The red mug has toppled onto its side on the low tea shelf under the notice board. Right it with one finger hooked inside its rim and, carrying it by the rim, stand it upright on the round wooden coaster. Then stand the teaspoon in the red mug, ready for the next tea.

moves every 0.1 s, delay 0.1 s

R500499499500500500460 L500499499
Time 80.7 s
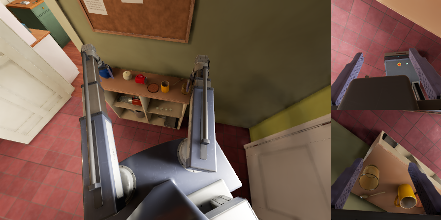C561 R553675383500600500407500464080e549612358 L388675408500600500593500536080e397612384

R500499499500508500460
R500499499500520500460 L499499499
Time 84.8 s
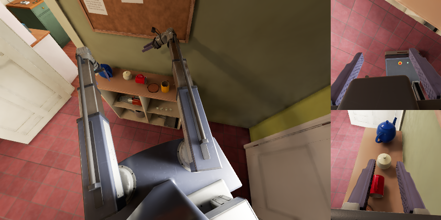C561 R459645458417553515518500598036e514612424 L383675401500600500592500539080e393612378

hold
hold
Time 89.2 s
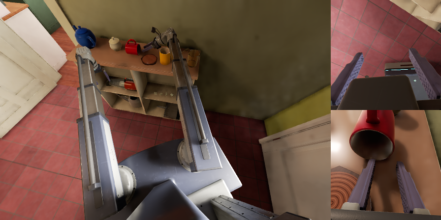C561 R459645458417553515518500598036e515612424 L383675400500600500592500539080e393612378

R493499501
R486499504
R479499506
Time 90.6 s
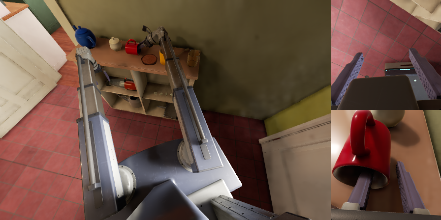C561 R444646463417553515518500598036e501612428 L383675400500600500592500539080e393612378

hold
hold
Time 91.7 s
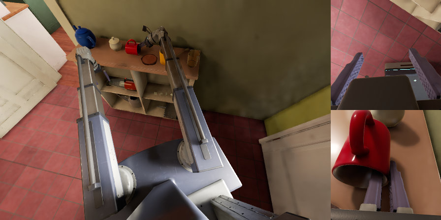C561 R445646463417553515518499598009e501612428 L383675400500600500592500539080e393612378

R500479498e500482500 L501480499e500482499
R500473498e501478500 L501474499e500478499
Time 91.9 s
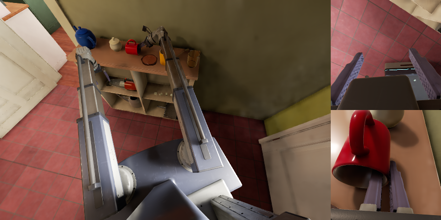C562 R445646463417554516518499598009e501612428 L383675400500600499592500539080e393612377

R500468499e503476501 L500469499e500476500
R501465499e503475501 L500466499e500475499
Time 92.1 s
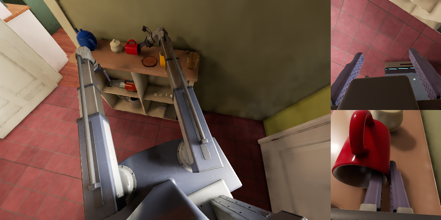C562 R444646463417554516518499598009e501612428 L383675401500600500592500539080e393612378

R501467499499500500500e503475501 L500467499e500475499
R501468499e502475501 L501467499e500475499
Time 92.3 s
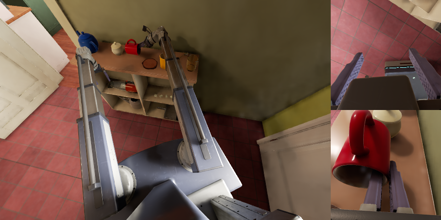C562 R445645463416552516518499598009e502611428 L383675400500600499592500539080e393611378

R500470499e501475501 L500467499e500475499
R500469499e501475500 L500467499e500475499
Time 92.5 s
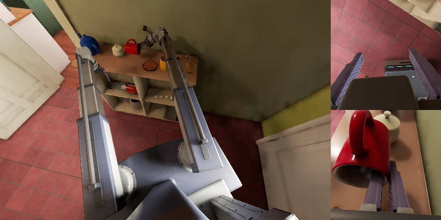C562 R445645463416552515518500598009e502611428 L383675400500600499592500539080e393611377

R500470499e501475500 L500467499e500475499
R500468499e501475500 L500466499e500475499
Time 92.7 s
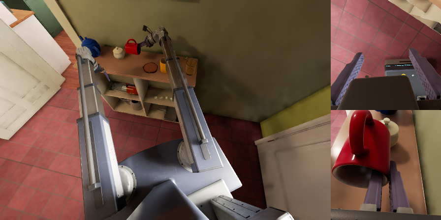C562 R444645463416552515518500598009e502612428 L383675400500600499592500539080e393612378

R501470499e501475499 L501467499e500475499
R501470498e501475499 L501467499e500475499
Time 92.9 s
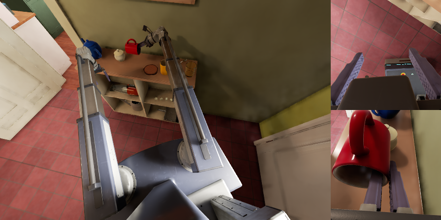C562 R444645463416552515518500598009e502611428 L383675400500600499592500539080e393611378

R501469498e501475499 L501466499e500475499
R500469498e501475499 L500467499e500475499
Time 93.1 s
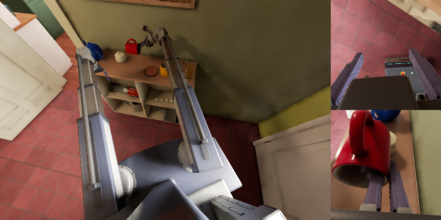C562 R445645463416552515518500598009e502612428 L383675400500600500592500539080e393612377

R500469499e501475500 L500467499e500475499
R500471499e500475500 L500468499e500475499
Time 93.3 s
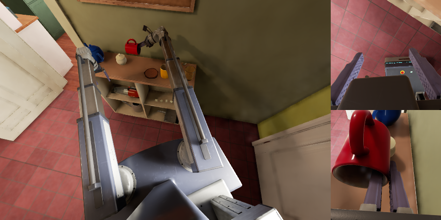C562 R445645462416552515518500598009e502612428 L383675401500600500592500539080e393612378

R500474499e499475501 L500472499e500475499
R500480499e499479500 L500477499e500479499
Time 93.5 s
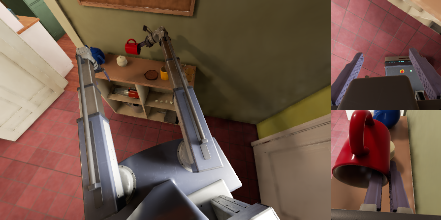C562 R444645463416552515518500598009e502612428 L383675401500600499592500539080e393612378

R501487499e499488500 L500486499e500488499
hold
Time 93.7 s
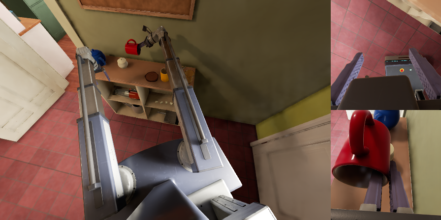C561 R444646463417553515518500598009e501612428 L383675401500600500592500539080e393612378

R501498499500500501500
R500498499
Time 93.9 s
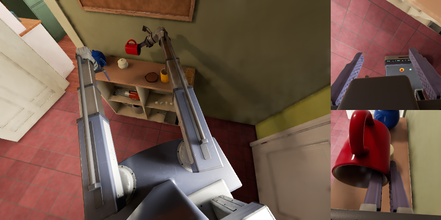C561 R445646463417554515518500598009e501612428 L383675401500600500592500539080e393612378

hold
R500497498
R501498498
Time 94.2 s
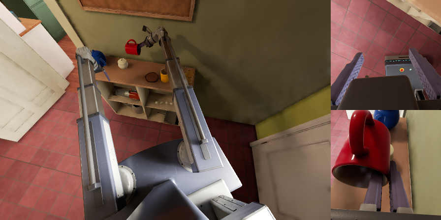C562 R444646463417554515518500598009e501612428 L383675401500600500592500539080e393612378

R503503497500499498500
R506510496501498494500
R509519494502495488500
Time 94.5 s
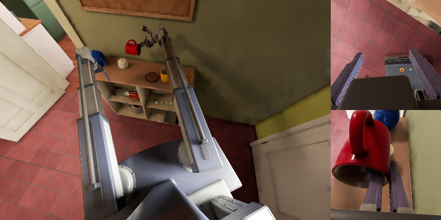C562 R445646462417554515518500598009e501612428 L383675401500600500592500539080e393612378

R512526493503494484500
R513528492503493481500
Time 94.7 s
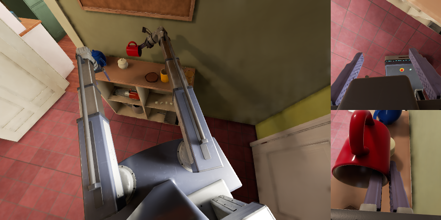C562 R446650462421560514515497599009e501612428 L383675401500600500592500539080e393612378

R514528491503493481500
R514526491502493480500
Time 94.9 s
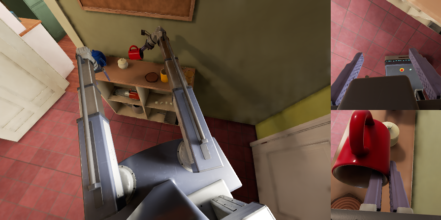C562 R449657460431572511508492599009e497612428 L383675401500600500592500539080e393612378

R514524491502493480500
R513521492503493480500
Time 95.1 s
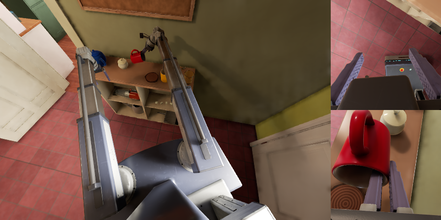C562 R452663459441580509502490599009e494612428 L383675401500600500592500539080e393612378

R513518491503493481500
R513516491503494481500
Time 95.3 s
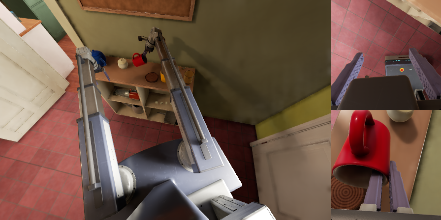C562 R454666457449586509497488599009e492612428 L383675401500600500592500539080e393612378

R512513491503494481500
R512511491503493480500
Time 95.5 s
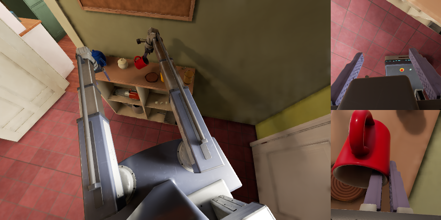C562 R457670456461592509492487599009e488612426 L383675401500600500592500539080e393612378

R512508491502493480500
R511506491502493480500
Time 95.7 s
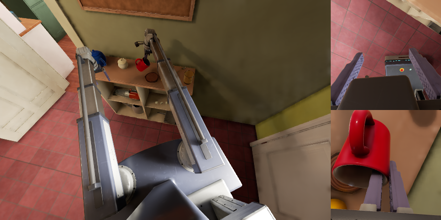C562 R459672455473596509485486598009e483612425 L383675401500600500592500539080e393612378

R512503491503493480500
R511500490503493480500
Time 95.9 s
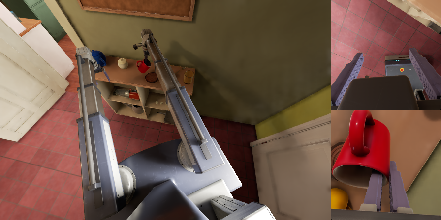C562 R461674453489599510477487597009e476612422 L383675401500600500592500539080e393612378

R512497490503493480500
R510494490503493481500
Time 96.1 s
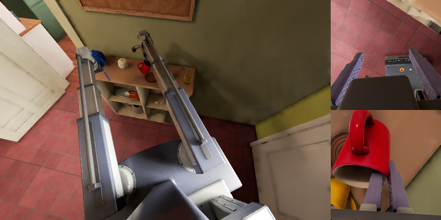C562 R463674452499599512472488595009e473612420 L383675401500600500592500539080e393612378

R511491490503494481500
R511488490502494480500
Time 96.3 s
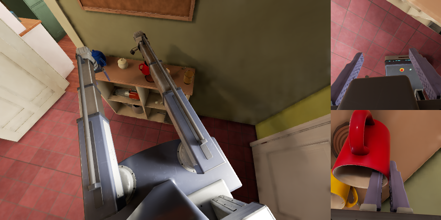C562 R466673449514598515465491593009e466612416 L383675401500600500592500539080e393612378

R511486490502493480500
R509484491502493482500
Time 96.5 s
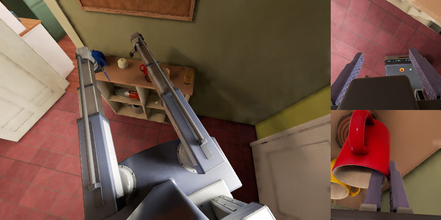C562 R467672448524596517461493592009e463612415 L383675401500600500592500539080e393612378

R508484491502494484500
R507486493502496487500
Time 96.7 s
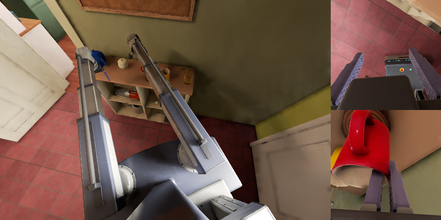C562 R470669446538590521455498589009e457612410 L383675401500600500592500539080e393612378

R505489495501498491500
R503493497 L501499499
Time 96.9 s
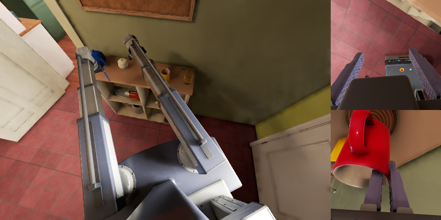C561 R471666445544587523453501588009e455612408 L383675401500600500592500539080e393612378

R502496498500499499500
R501498499
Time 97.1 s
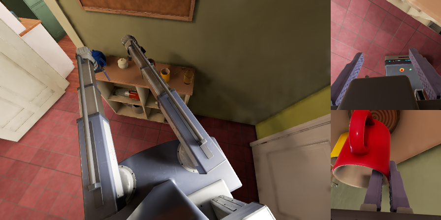C561 R471666445546585523453502588009e454612408 L383675401500600500592500539080e393612378

R500498499500500500500
R500498499
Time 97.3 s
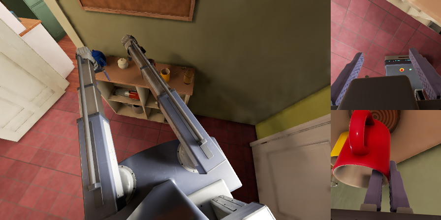C562 R471666445546585524452501588009e455612408 L383675401500600500592500539080e393612378

hold
R501500499 L500501499
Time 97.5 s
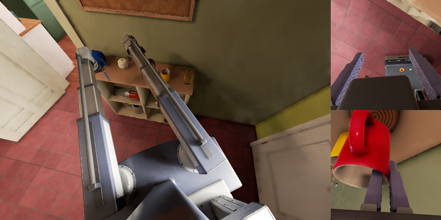C562 R471666445547585524453501588009e454612408 L383675401500600500592500539080e393612378

R501507499e500509500 L500507499e500509499
R500516499e500517500 L500516499e500517499
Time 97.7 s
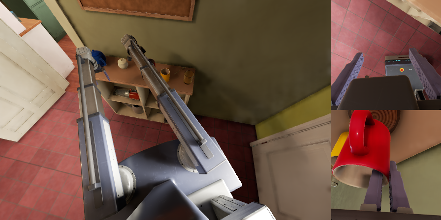C561 R471666445547585524453501588009e454612408 L383675401500600500592500539080e393612378

R500524499e501523501 L501525499e500523499
R500529499e502525501 L501529499e500525499
